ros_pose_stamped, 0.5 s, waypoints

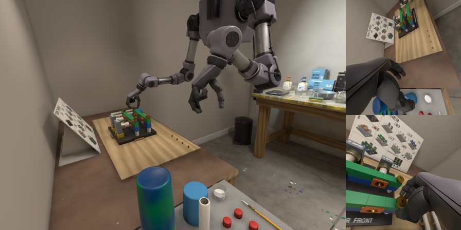R 483 -397 143, 1 0 -100, 92 -40 1, 32, tips 15 23 124, 23 70 125, 5 70 125, -11 41 63, -27 39 58. L 450 343 298, 4 37 -93, -52 80 30, 65, tips 15 -7 125, 24 -86 125, 5 -87 125, -11 -40 66, -27 -37 60. Base. Camera 845 755 466, -49 -81 -32, -85 53 -5
right_pose: {position: {x: 0.4829, y: -0.3965, z: 0.1430}, orientation: {x: 0.836, y: 0.549, z: 0.004, w: 0.002}}
right_gripper: {position: 0.0317}
right_thumb: {thumb_x: 0.0149, thumb_y: 0.0231, thumb_z: 0.1242}
right_index: {index_x: 0.0225, index_y: 0.0700, index_z: 0.1252}
right_middle: {middle_x: 0.0050, middle_y: 0.0696, middle_z: 0.1246}
right_ring: {ring_x: -0.0114, ring_y: 0.0410, ring_z: 0.0634}
right_little: {little_x: -0.0273, little_y: 0.0385, little_z: 0.0575}
left_pose: {position: {x: 0.4495, y: 0.3428, z: 0.2979}, orientation: {x: -0.261, y: 0.946, z: 0.178, w: 0.071}}
left_gripper: {position: 0.0647}
left_thumb: {thumb_x: 0.0152, thumb_y: -0.0071, thumb_z: 0.1246}
left_index: {index_x: 0.0241, index_y: -0.0865, index_z: 0.1253}
left_middle: {middle_x: 0.0050, middle_y: -0.0873, middle_z: 0.1251}
left_ring: {ring_x: -0.0113, ring_y: -0.0403, ring_z: 0.0660}
left_little: {little_x: -0.0270, little_y: -0.0375, little_z: 0.0595}
base: {forward: 0.0000, left: 0.0000, turn_left: 0.000}

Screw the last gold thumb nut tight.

right_pose: {position: {x: 0.4841, y: -0.3968, z: 0.1431}, orientation: {x: 0.444, y: 0.896, z: 0.008, w: 0.007}}
right_gripper: {position: 0.0316}
right_thumb: {thumb_x: 0.0151, thumb_y: 0.0232, thumb_z: 0.1242}
right_index: {index_x: 0.0223, index_y: 0.0705, index_z: 0.1252}
right_middle: {middle_x: 0.0050, middle_y: 0.0706, middle_z: 0.1257}
right_ring: {ring_x: -0.0114, ring_y: 0.0398, ring_z: 0.0663}
right_little: {little_x: -0.0275, little_y: 0.0382, little_z: 0.0587}
left_pose: {position: {x: 0.4499, y: 0.3428, z: 0.2977}, orientation: {x: -0.261, y: 0.946, z: 0.179, w: 0.072}}
left_gripper: {position: 0.0648}
left_thumb: {thumb_x: 0.0153, thumb_y: -0.0071, thumb_z: 0.1245}
left_index: {index_x: 0.0245, index_y: -0.0863, index_z: 0.1256}
left_middle: {middle_x: 0.0050, middle_y: -0.0878, middle_z: 0.1252}
left_ring: {ring_x: -0.0113, ring_y: -0.0403, ring_z: 0.0653}
left_little: {little_x: -0.0271, little_y: -0.0372, little_z: 0.0598}
base: {forward: 0.0000, left: 0.0001, turn_left: 0.000}
